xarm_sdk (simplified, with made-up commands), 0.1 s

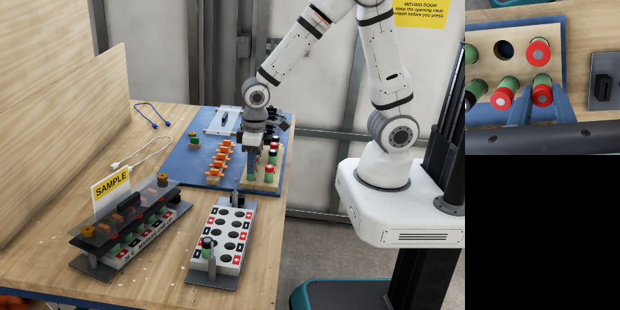R 451 9 69, 0 0 -100, 20 98 0, 25. Camera 550 1066 667, -4 -88 -47, -100 3 2
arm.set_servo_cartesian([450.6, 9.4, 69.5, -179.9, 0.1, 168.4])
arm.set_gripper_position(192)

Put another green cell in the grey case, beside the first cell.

arm.set_servo_cartesian([450.7, 9.4, 75.1, -179.9, 0.1, 168.4])
arm.set_gripper_position(4)
